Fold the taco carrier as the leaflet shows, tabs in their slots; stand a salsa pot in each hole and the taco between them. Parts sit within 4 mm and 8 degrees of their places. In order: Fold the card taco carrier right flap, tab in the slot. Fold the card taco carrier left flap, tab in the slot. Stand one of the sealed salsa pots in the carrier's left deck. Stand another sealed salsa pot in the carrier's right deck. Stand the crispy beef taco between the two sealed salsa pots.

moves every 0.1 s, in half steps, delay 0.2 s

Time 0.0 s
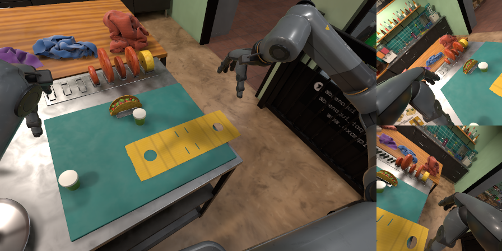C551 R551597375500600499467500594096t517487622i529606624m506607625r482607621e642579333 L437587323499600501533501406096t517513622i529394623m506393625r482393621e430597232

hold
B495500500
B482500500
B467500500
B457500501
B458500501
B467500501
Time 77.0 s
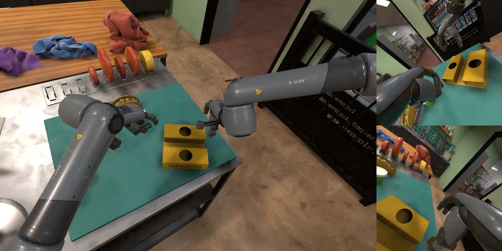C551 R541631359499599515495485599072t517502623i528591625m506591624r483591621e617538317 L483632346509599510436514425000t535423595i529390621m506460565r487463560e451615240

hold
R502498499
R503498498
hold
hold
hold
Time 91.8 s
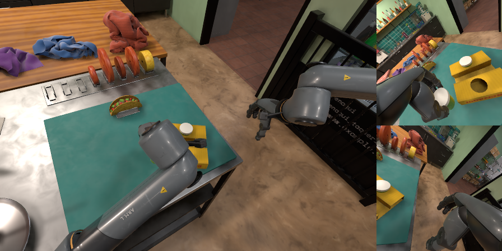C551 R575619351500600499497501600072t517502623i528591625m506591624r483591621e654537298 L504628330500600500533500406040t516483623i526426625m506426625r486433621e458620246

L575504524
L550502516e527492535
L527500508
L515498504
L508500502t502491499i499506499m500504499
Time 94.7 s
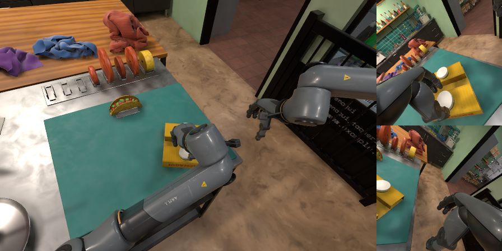C551 R575619351500600499497501600072t517502623i528591625m506591624r483591621e654537298 L521632337501600502533501406048t517488624i526422625m506423625r485429621e467620257

L414496562499492498500r499492500e480478502
R500500500 L412504563499492498500e482480502
L409504562501492497500
L408504564501492497500
L409504562502492499500
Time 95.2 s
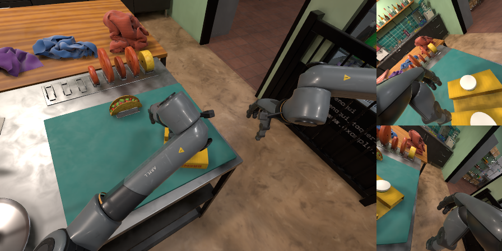C551 R575619351500600499497501600072t517502623i528591625m506591624r483591621e654537298 L500628352503600500539499408064t517494624i527413625m506414625r484413621e462613258

L409506562500490500500
L411506564500490500500
L411504564502492499500t500499500
L412504563502492499500
L419504556502492499500
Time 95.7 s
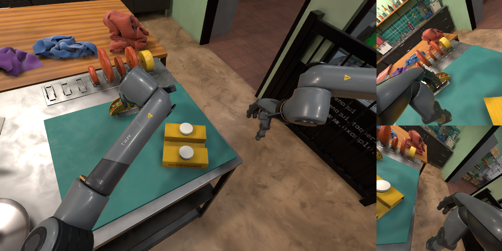C551 R575619351500600499497501600072t517502623i528591625m506591624r483591621e654537298 L475629370505600499547497412064t517494624i527413625m506414625r484413621e463606265

L432502547502494499500
L451502534502496499500
L470502523501496502500
L486500512
hold
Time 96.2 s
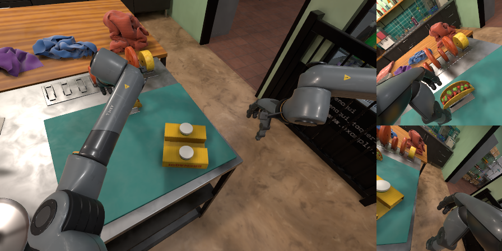C551 R575619351500600499497501600072t517502623i528591625m506591624r483591621e654537298 L457630382507600499551495414063t517493624i527413625m506414625r484413621e467597273

hold
hold
L502520499t500495500i500503500m500506500r500505500
L502538499t500489500i499509500m500511500r501511500
L502542499t500489500i499510500m500512500r501512500
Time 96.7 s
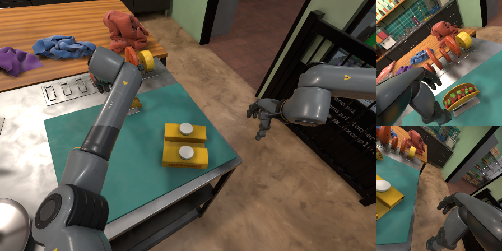C551 R575619351500600499497501600072t517502623i528591625m506591624r483591621e654537298 L456630383506600500552496415063t517493624i527413625m506414625r484413621e468598273

L500534500t500490500i499510500m500513500r501512500
L500528500t500490500i499512500m500508500r501511500
L502522499t500491500i499507500m500506500r500505500e498504497
L502514499t500497500i499507500m500501500r500504500
Lt500499499i500502499m500503499r500505500
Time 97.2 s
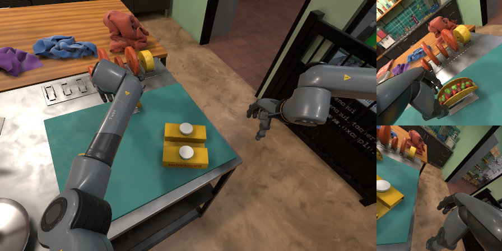C551 R575619351500600499497501600072t517502623i528591625m506591624r483591621e654537298 L457640383506600499552496415032t517478624i526429625m506430625r485431621e469601272

Lt500496498i500504498m500505498
L500502500t501491498i500505498
hold
Lm500504499r500501500
Lt500494499
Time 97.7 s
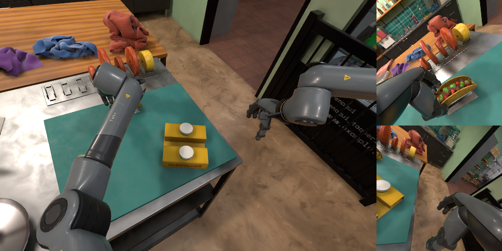C551 R575619351500600499497501600072t517502623i528591625m506591624r483591621e654537298 L457641383506600499552496415030t517478623i526431624m506431624r486436621e469601272

Li500504500
L500494500
L500464500t501494499
L500430500
L503414498
L510418493500502500500
